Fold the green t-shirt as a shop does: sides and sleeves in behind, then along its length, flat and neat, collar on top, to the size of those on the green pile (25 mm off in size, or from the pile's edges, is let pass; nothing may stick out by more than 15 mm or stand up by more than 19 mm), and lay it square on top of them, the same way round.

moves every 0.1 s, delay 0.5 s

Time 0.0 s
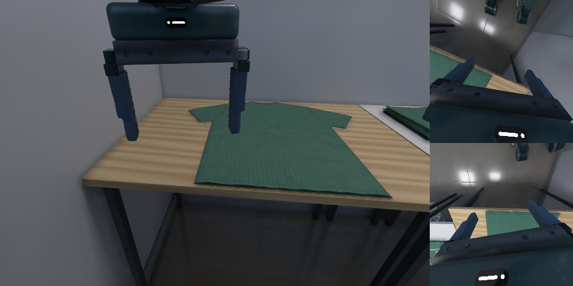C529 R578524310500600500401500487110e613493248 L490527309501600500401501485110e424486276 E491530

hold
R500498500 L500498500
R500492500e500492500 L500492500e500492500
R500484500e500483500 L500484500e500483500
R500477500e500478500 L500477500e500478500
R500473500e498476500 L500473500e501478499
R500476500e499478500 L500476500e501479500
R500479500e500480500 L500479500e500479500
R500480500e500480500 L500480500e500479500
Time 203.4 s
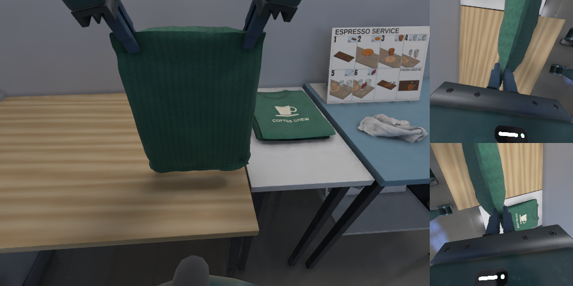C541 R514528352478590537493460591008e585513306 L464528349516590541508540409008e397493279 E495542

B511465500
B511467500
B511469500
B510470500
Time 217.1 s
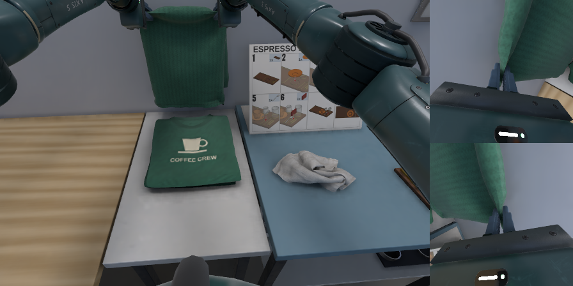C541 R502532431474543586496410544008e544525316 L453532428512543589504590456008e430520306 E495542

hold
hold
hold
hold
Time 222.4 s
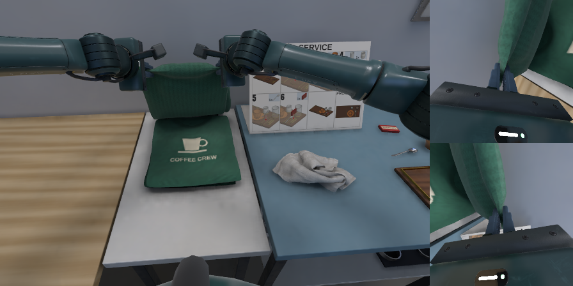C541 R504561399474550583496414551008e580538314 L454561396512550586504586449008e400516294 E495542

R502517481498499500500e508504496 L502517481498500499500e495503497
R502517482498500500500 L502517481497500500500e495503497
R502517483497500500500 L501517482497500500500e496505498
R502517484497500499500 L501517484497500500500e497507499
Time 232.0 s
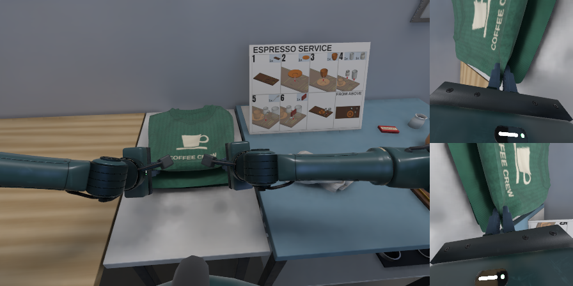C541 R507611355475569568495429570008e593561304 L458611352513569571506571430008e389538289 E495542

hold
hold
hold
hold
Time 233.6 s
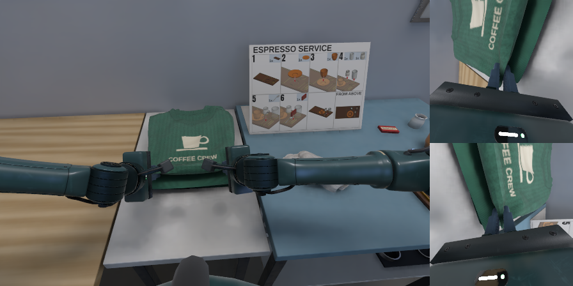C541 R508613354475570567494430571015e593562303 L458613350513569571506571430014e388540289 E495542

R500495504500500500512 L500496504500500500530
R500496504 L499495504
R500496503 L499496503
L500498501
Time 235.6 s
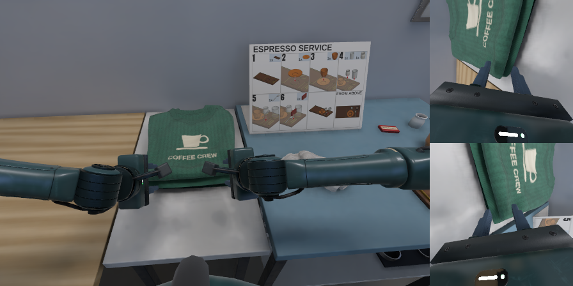C541 R508609344475573564494433574044e595559303 L459609341514573567506567426045e386536287 E495542

R501492493499500500500 L501492493
R501495496 L500495496
R500498499
hold
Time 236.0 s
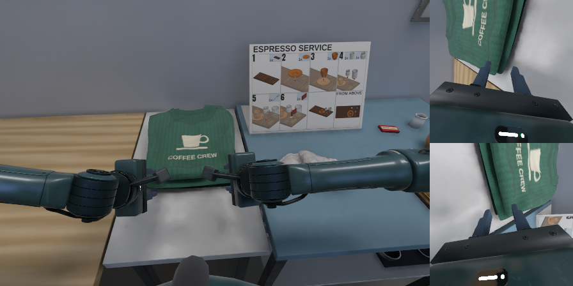C541 R509608340476574562494435576044e596559303 L459608337514574566506566425045e385535286 E495542

hold
hold
hold
R501493505499500499497 L494495503501502501496
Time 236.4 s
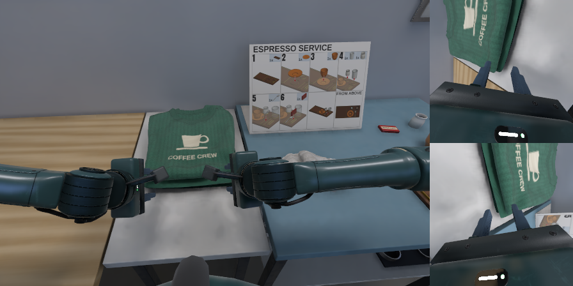C541 R509606337476575562494436576044e596558303 L459605334514575565506564424045e384534285 E495542

R502486509500501498500 L487490505501503502493
R502484511500501498496 L484487506501503502500
R502484511500501498493 L485487506501504502497
R502484511 L485488507501504502500
R502484512500501498496 L484489508502504502496e487498482
R502489520500501497500 L482495516503506501500e487502482
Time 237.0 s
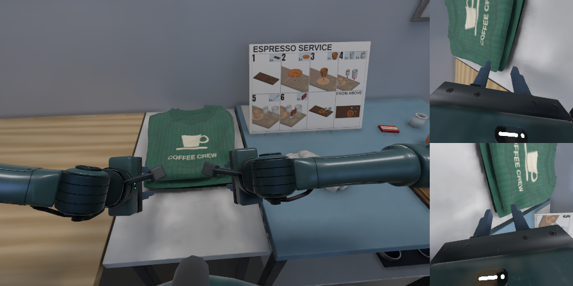C542 R509603339477576561494436577041e596557303 L458604335515575565504565424040e383533284 E495542

R502495528500502497496 L479501525503509501496e489506484
R502497533501502497500 L477504530504510501500e491506487
R502496533501502498496 L478504530504510500496e494506491
R503497531500503498500 L478504529504510500500e497503495
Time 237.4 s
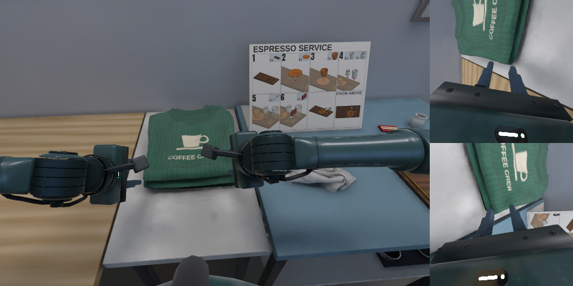C541 R510597343479576561493436577030e596553305 L451598338516574565498566425031e378529277 E495542

R503497532500503497496 L478504529504510500496e499501498
R502496532501502497500 L478503530504511500500e501500502
R502496531501502497496 L479503529503510501496e504497507
R502497527501502497500 L481503525503509501500e506498510
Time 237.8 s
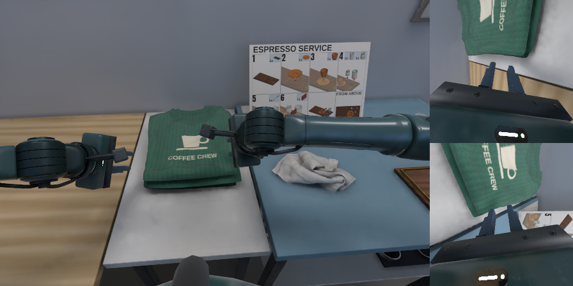C542 R511594356484577562492436576022e593550307 L442599349524571567487570430023e374532270 E495542

R502498523500502498500 L484502521503507500500e503507506
R502498521500501499497 L485502520503506500497
R502500523501501498500 L489504521503507500500
R502503526501502498500 L493507524503507500500
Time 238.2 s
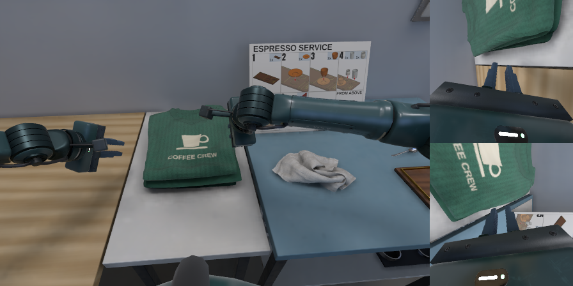C542 R512592370490577563492436577014e589548310 L432600362535567566477574437015e373532270 E495542

R503504528501502498500 L494508525503507500500
R503505529502502498497 L494508526503507500496
R502505528502502498500 L494507526503507500500
R503505528501502498500 L494507526503506500500
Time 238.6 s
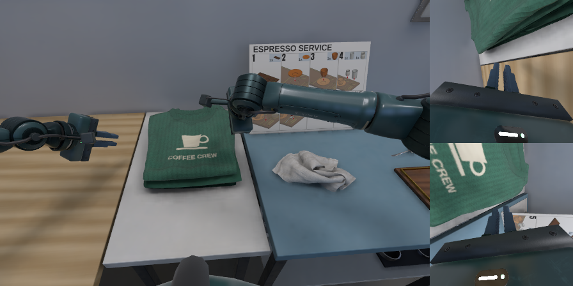C541 R513591381494577563492436577011e584546312 L425601372541564565471576443012e375535273 E495542

R503504528501502498500 L494508526503506500500
R503504528502501498494 L494508525503506500495
R502504524502501498500 L494507522503505500500
R502503519 L495505519502504500500
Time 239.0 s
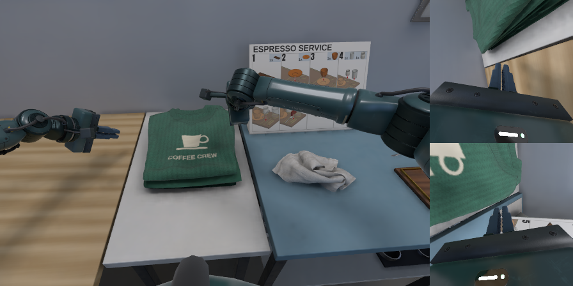C541 R515593393498576565493435576006e577547314 L422605383548562562466579449005e379547278 E495542

R501502517501501499500 L495504517502504500500
R501501513 L496503512
L498502505
hold
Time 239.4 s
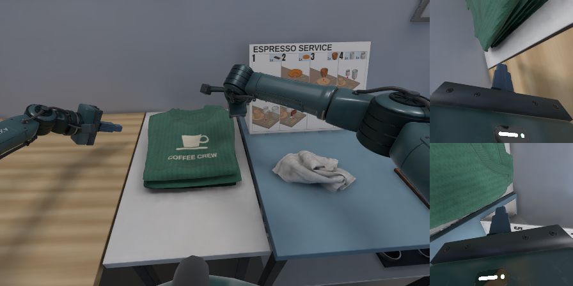C542 R516595405502575566493434575000e568547316 L420608394554559560462581455000e390556287 E495542

hold
hold
hold
R502503501500499501500 L505501503498495501500
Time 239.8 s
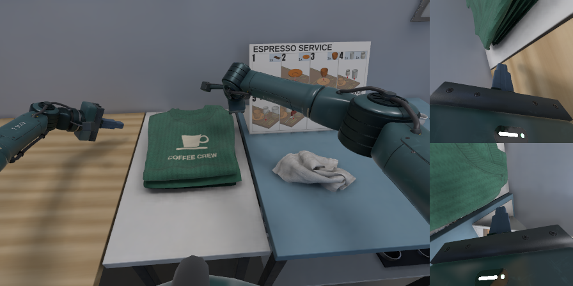C542 R517596412504574567493434574000e561548317 L419610400558557558460582459000e405559297 E495542

R504506501500499502500 L510501505496490501500
R506507501500498502500 L512501505496488501500
R505507501500498502500 L512502506496488501500
R504508501499498503500 L512502506496488501500
R504508502499498503500 L512501506496488501500
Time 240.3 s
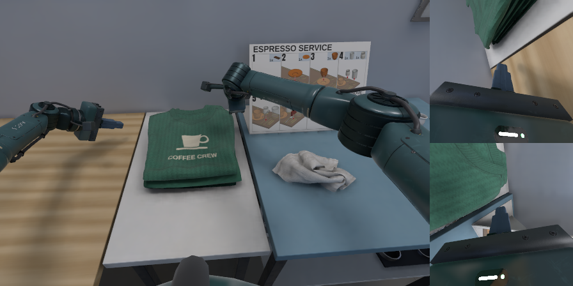C542 R516596412504574567493433574000e561548317 L419610400557557559460582459000e405559297 E495542

R506507502500498503500 L512502505496488501500
R505507501500497502500 L512502506495489500500
R503509501500497502500 L510502505496490500500
R501511501500498502500 L508502505497490499500
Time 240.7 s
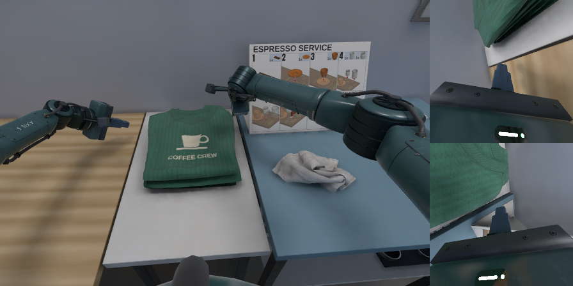C541 R518599412500574567493433574000e564550317 L423611402546562564466579448000e400557295 E495542

R500512500500499502500 L508502504497491499500e512487510
R500512500500498502500 L507502505496491499500
R500512500499498502500 L508501505496491499500
R500512501499498502500 L508502504497491499500
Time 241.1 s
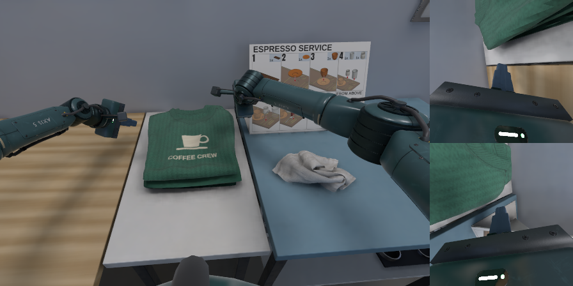C541 R521602413494574567493433574000e567552316 L429611405534566567475575438000e401552297 E495542

R499511501500498503500 L507502504497491499500
R501511500500498502500 L507502504497492499500
R501507500500499501500 L505501503498495499500
hold
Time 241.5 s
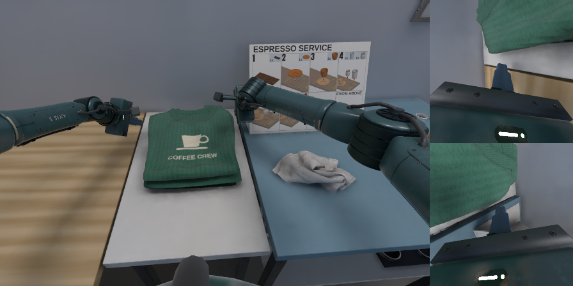C541 R521607413490574566493433574000e567555315 L432612407525569567485572432000e407546301 E495542

hold
hold
hold
hold
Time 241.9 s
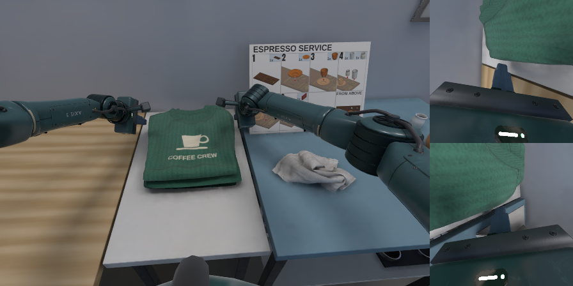C541 R521612413486574566493433574000e567557315 L436613409518572567495569427000e413543304 E495542

L500501500
hold
hold
L501500500
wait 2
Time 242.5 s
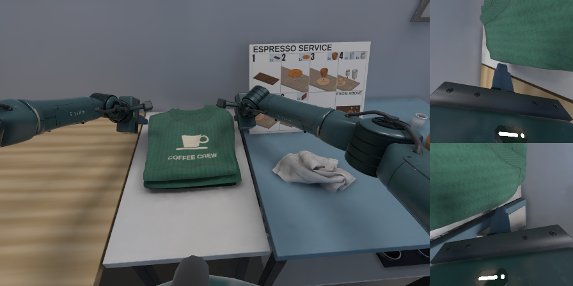C541 R521613413485574566493433574000e567558315 L436613409517572567497568427000e414543304 E495542

R499500500 L501500500
R497500500 L503500500
R495500499 L505500500
R494500499 L506499501
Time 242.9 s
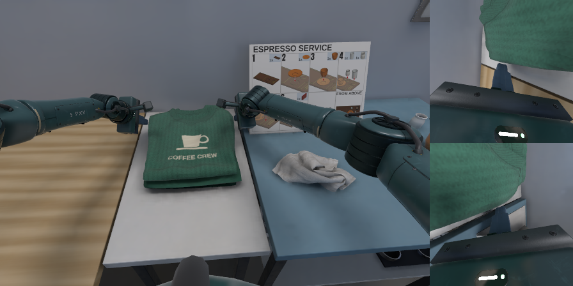C541 R521613413485574566493433574000e567558315 L436613409517572567497568427000e414544304 E495542

R493500499 L506499501
R494500500 L505500500
R495500500 L505500500
R495500499 L505500500
R495500499 L506500501
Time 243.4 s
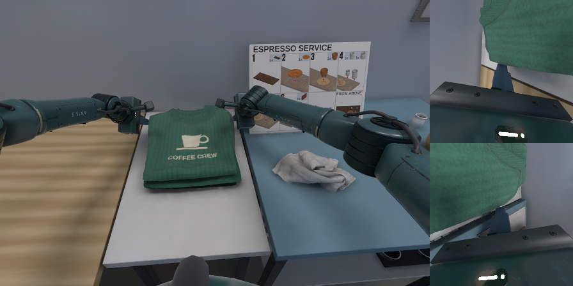C541 R520613413485574566493433574000e566558315 L438613409517572567497568427000e415543305 E495542

R494500499 L506500501
R494500500 L506500500e502501501
R494500500 L505500500e501501500
R495499499 L505500500e502501501
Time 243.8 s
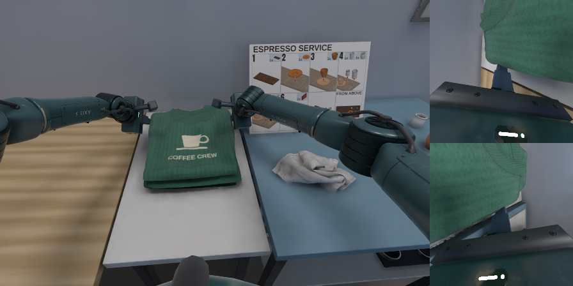C541 R517613413485574566493433574000e564558315 L440613409517572567497568427000e417543305 E495542

R495499499 L506500501
R494500499 L506500501
R494500499 L505500500
R494500499 L505499500
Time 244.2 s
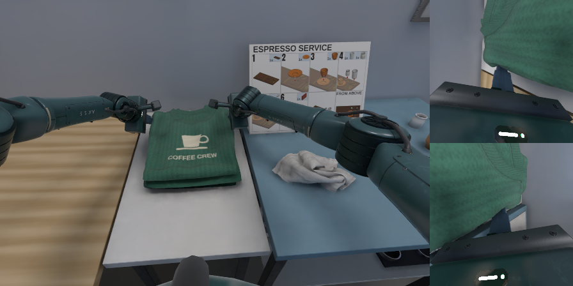C541 R515613413485574566493433574000e562558315 L443612410517572567497568427000e418543306 E495542

R496500500500500501500 L504499501
L502500501
hold
hold
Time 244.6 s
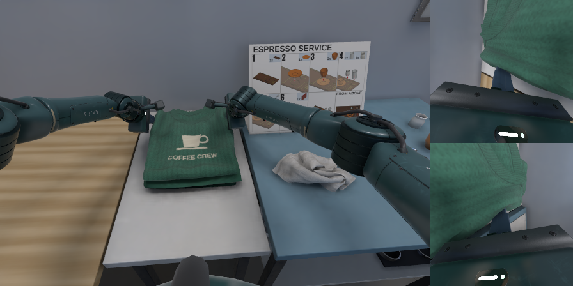C541 R512613412485574566493433574000e560558315 L445613410517572567497568427000e419543306 E495542

R503500500 L497500499
R506500500 L493500499
R508500501 L491500499
R507500501 L492500499
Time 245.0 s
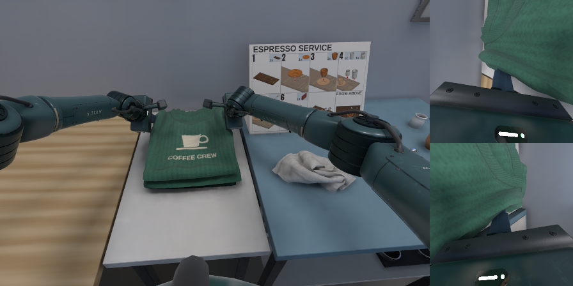C541 R510613412485574566493433574000e560558315 L447612410517572567497568427000e420543306 E495542

R508500501 L493500499
R508500501 L492500499
R508500501 L492500499
R507500500 L493500499
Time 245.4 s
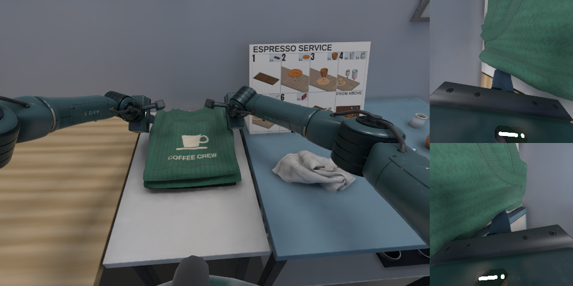C541 R513612413485574566493433574000e561558315 L444612410517572567497568427000e418543306 E495542

R507500500 L493500500
R508500501 L492500500
R508500501 L491500499
R507500501500499499500 L493500499
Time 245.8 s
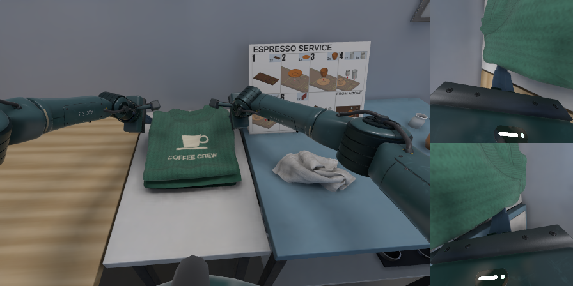C541 R516612413485574566493433574000e563558315 L441612409517572567497568427000e417543305 E495542

L496500500
R502500500500500500500
hold
R500500500
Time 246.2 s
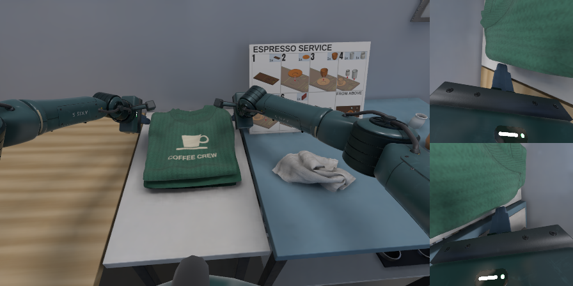C541 R519612413485574566493433574000e566558315 L438612409517573567497568427000e415544304 E495542

L500500499
R499500498 L501500498
R499500496 L502499496499500500500
R500500495499500501500 L503499495
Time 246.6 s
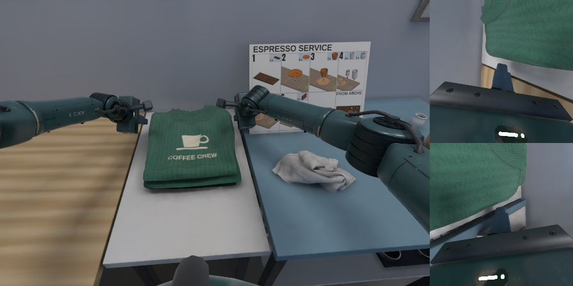C541 R521612413485574565492433574000e567558314 L436612409517572567497568427000e413544304 E495542

R500501494 L502500494499501500500
R499501494 L502501494
R499501495 L503501494499500500500
R500500495499499500500 L503500495499500500500
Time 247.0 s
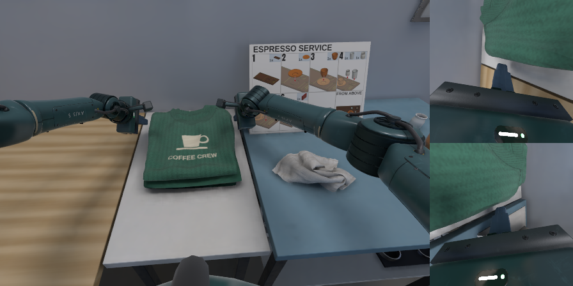C541 R520612413485574566493433574000e567558314 L437613408517573567497568427000e413543304 E495542

R500500494 L502500495
R499500495 L502500494499500499500
R497500497500500501500 L504500496499501499500e496502498
R495501498499499502500 L505500499e498506500
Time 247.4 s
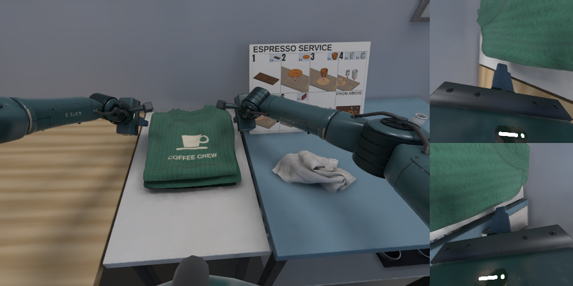C541 R520613410484574565493434574000e570558314 L438612406518573566496567426000e412541303 E495542

R494500499 L505501500
R494500500499499501500 L506500501499500499500
R494500499499499501500 L507500501499501499500
R494500499500499502500 L506500501500501499500
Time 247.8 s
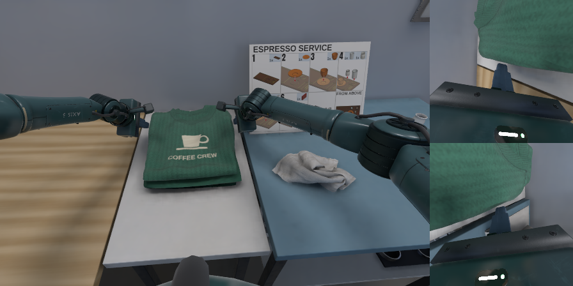C541 R520613408483575564493434575000e572558314 L439612404518574564496566425000e411539303 E495542

R493500499500498502500 L505500500500501499500
R494500500 L506500500
R494500500499499501500 L506500501
R494500499499499501500 L505500501500501499500
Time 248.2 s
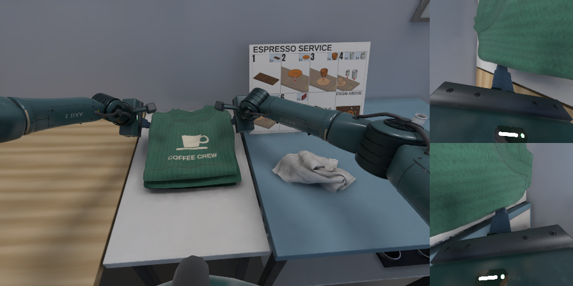C541 R517613408481575563493435576000e571558314 L441613404519575563496565424000e410540303 E495542

R494500499499499501500 L505499501
R494500499500499502500 L505500500
R494500499500499502500 L507500500500501499500
R494500499499499501500 L507500500
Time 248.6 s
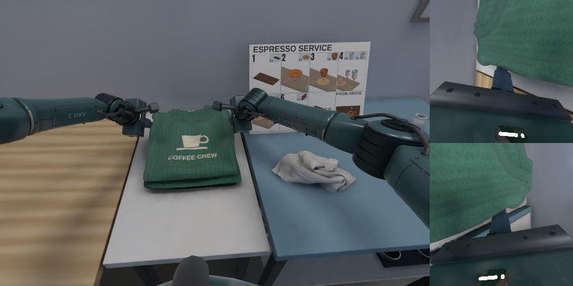C541 R514613407478575562493435576000e570558314 L444613404521575563496565424000e412541304 E495542

R493499500499498501500 L506500501499501499500
R494500500 L506500501
R494500499500499502500 L506500500
R494500499499499502500 L505500501500501499500
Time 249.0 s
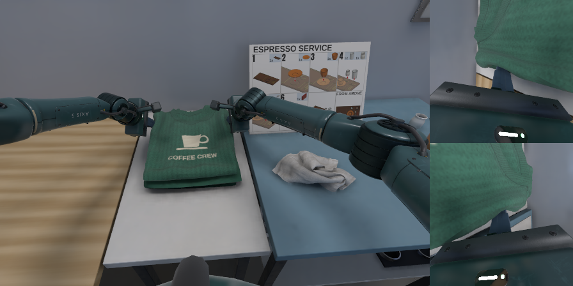C541 R512613407475575561493436576000e569558314 L446613404522574563496565424000e412542304 E495542

R494500499499499502500 L505500501
R493500500500498501500 L505500500
R494500499500498501500 L506499500500500499500
R494500499499499501500 L506500501500501499500
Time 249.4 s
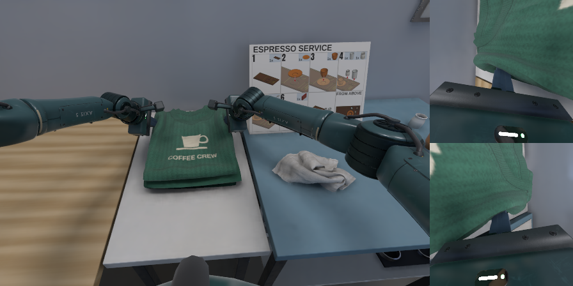C541 R509613407473575560493436577000e567559314 L449613404524575562496564424000e414543304 E495542

L504500501
R498500500500500501500 L502500500
hold
hold
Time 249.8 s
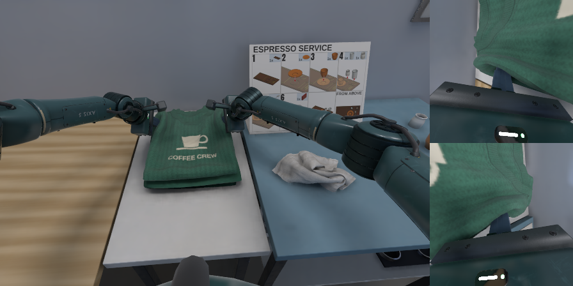C541 R506613407470575559492437577000e566559314 L451612404525575562496564424000e415543304 E495542

hold
hold
hold
hold
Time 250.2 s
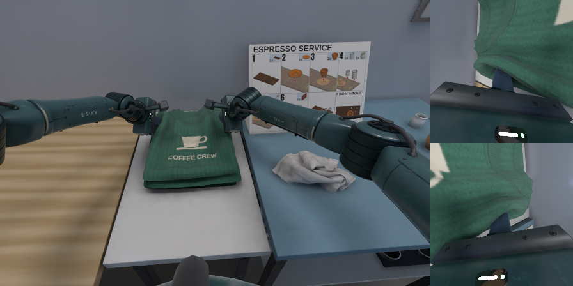C541 R505613406468575558493437577000e565559314 L453612405527574561496564424000e415544305 E495542

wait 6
R503499501500500499500 L496500500
R507499501501501498500 L493500500500499500500
R509500501501502498500 L492500499
R509500501 L492499499500499501500
R509499501501501499500 L491499499
R509499501501502498500 L492499499501499501500
R508500501 L492500499
R508500501500501498500 L492500500
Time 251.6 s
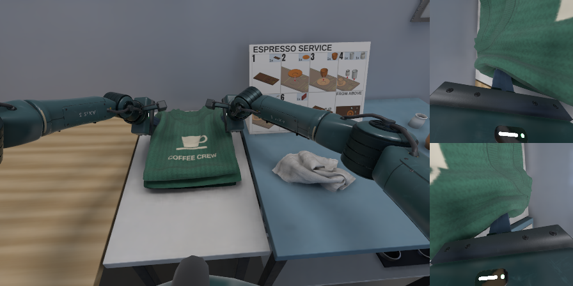C541 R507612407470575559493437577000e567559314 L451612404526574562497564424000e414543304 E495542

R509500501501501498500 L492500499500499501500
R509499501501502498500 L492500499
R509500501501502498500 L492499500
R508500501 L491500500500499501500
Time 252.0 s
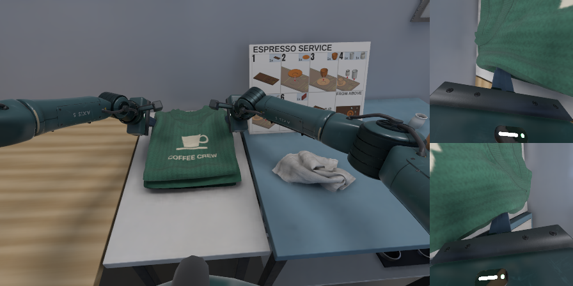C541 R511612407473575560493436576000e568559314 L447612404524574562497565424000e412542304 E495542

R508500501501501498500 L492500499
R508499501501502498500 L493499499
R508499501500502498500 L491499499500499501500
R508499501500501498500 L491500499
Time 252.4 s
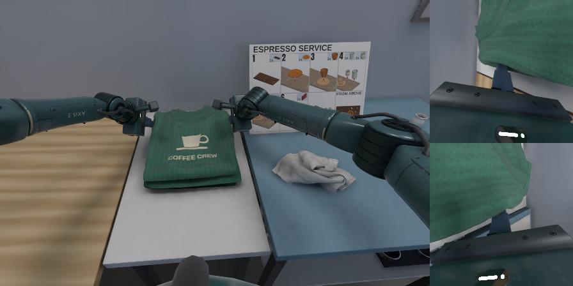C541 R514612407476575562493435576000e570558314 L444612404523574563497565424000e411542303 E495542

R505500500
R502500500 L499500500
hold
R500500500
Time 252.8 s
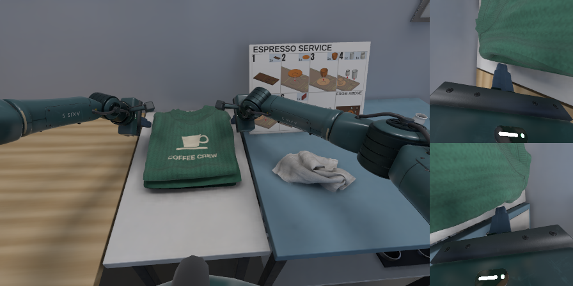C541 R518612408480575563493435575000e572558313 L440612404522574563497565424000e409542302 E495542

R499499500 L500499500
R499494500 L501494501501500500500
R499489501501501500500 L501489502501499501500
R499486502 L501486502
R498486501 L502486501
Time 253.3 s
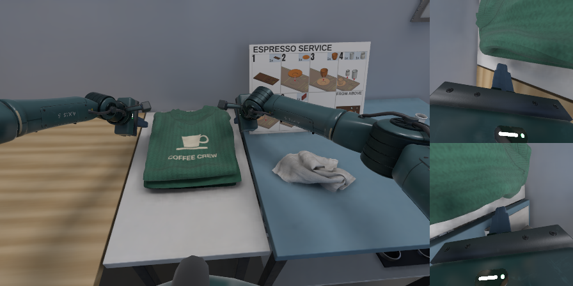C541 R520612408482575563492435575000e573557313 L438612403520575563497565424000e408541302 E495542

R498486501500501499500 L501486502500500501500
R498486502 L502487502500499501500
R493489503 L508490503501498501500
R488493503501501499500 L512493504501498502500
